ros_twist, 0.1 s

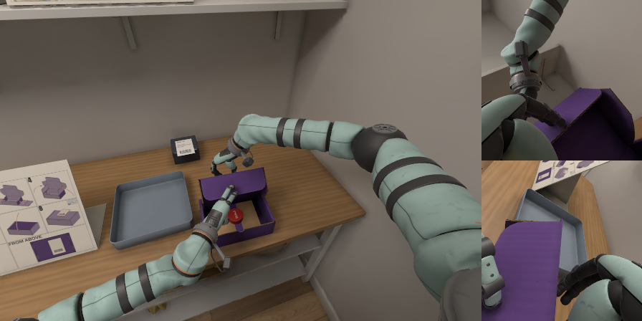R 552 -122 1021, -5 -10 -99, 49 87 -11, 30, tips 11 18 104, 17 61 105, 3 61 105. L 454 -113 998, 61 -51 -61, -47 40 -79, 81, tips 13 11 103, 17 -77 106, 4 -91 105. Base. Head -17 40. Camera 86 -25 1510, 71 -23 -66, -30 -96 1

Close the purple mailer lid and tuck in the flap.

right_twist: {linear: {x: -0.033, y: -0.009, z: -0.082}, angular: {x: 0.07, y: -0.11, z: -0.06}}
right_gripper: {position: 0.031}
right_thumb: {thumb_x: 0.000, thumb_y: 0.000, thumb_z: 0.000}
right_index: {index_x: 0.000, index_y: 0.000, index_z: 0.000}
right_middle: {middle_x: 0.000, middle_y: 0.000, middle_z: 0.000}
left_twist: {linear: {x: -0.081, y: 0.003, z: -0.063}, angular: {x: 0.19, y: 0.16, z: 0.05}}
left_gripper: {position: 0.081}
left_thumb: {thumb_x: 0.000, thumb_y: 0.000, thumb_z: 0.000}
left_index: {index_x: 0.009, index_y: -0.081, index_z: -0.009}
left_middle: {middle_x: 0.000, middle_y: 0.000, middle_z: 0.000}
cmd_vel: {linear: {x: 0.000, y: 0.000}, angular: {z: 0.00}}
head: {pan: 0.00, tilt: 0.00}
